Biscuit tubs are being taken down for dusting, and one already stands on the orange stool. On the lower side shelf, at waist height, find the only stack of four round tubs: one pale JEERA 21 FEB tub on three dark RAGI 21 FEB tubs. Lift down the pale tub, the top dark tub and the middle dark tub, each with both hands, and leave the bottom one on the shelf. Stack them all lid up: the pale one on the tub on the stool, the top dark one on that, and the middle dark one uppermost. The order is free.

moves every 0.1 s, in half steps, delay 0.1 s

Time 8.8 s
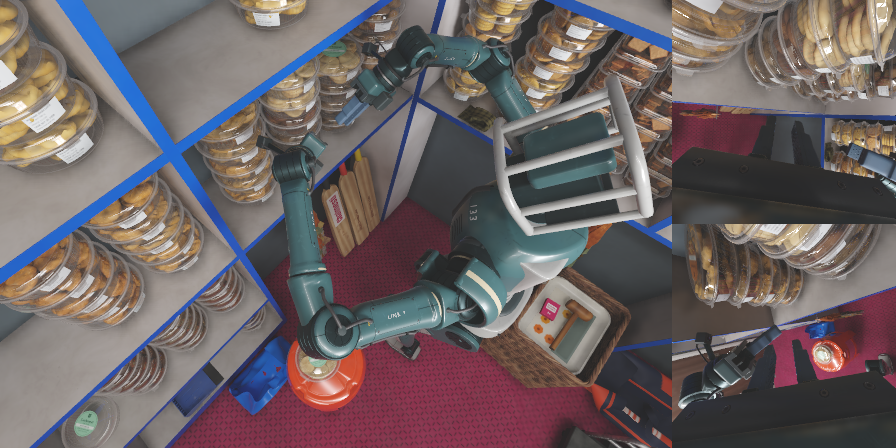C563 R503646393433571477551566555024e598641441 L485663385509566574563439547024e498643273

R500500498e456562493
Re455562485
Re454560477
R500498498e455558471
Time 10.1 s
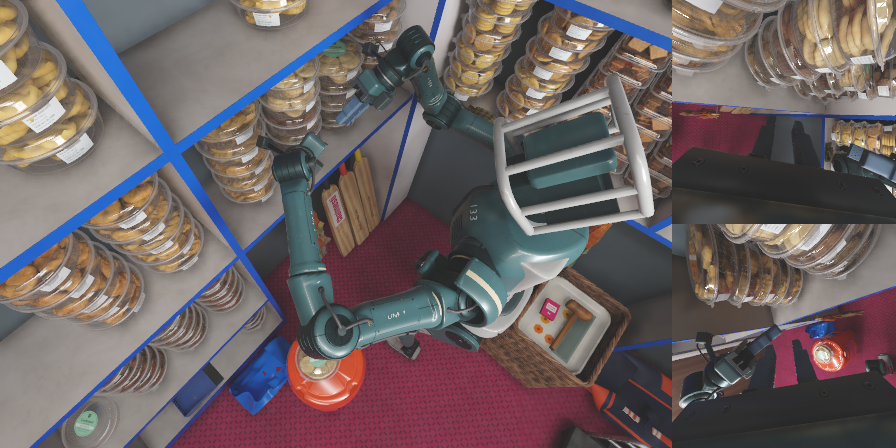C563 R503646393433571477551566555024e575670427 L485663385509566574563439547024e498643273

Le492518503
Le483536507
Le481540507
Le483538509
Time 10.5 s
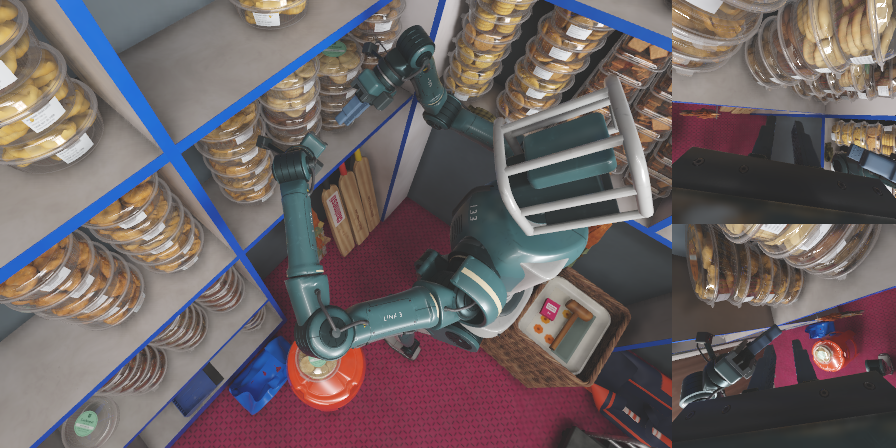C563 R503646393433571477551566555024e575670427 L485663385509566574564439547024e496647274

L500500500e485538510
Le486538512
Le486536514
Le486538516
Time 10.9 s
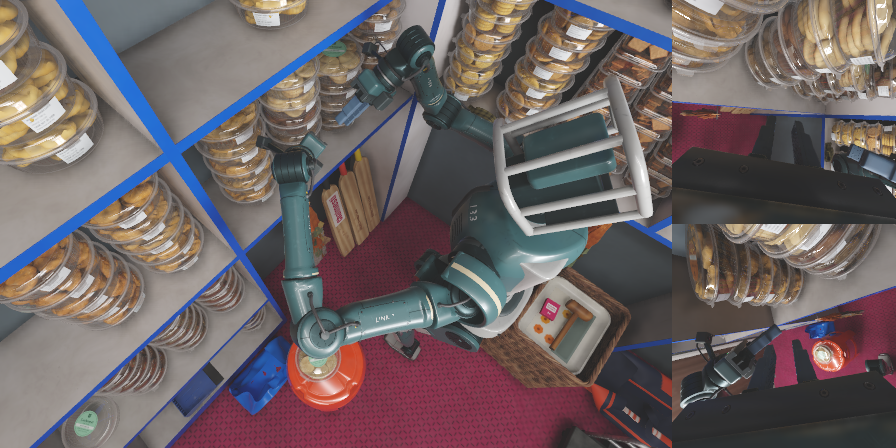C563 R503646393433571477551566555024e575670427 L485663385509566574564439547024e492655276

Le487542518
Le489540518
Le491538518
L500498500e491540522
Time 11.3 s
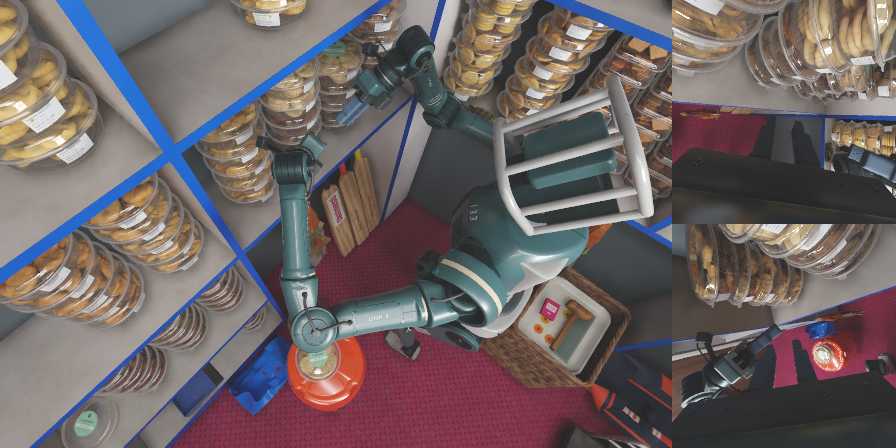C563 R503646393433571477551566555024e575670427 L485663385509566574564439547024e490664280

Le492542526
Re500500500 L498500500502498498500e493546531
Re500498500 Le495546535
L500500500500500500500e496542539
